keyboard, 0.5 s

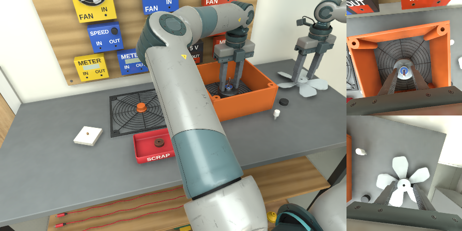R 501 511 794, 0 100 0, 96 0 29, 63. L 188 490 720, -1 100 0, 96 1 29, 46. Base. Camera 546, -3 66 75, 100 5 0

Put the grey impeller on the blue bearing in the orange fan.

R> a1 r19 s1 x26 L> a1 r64 s2
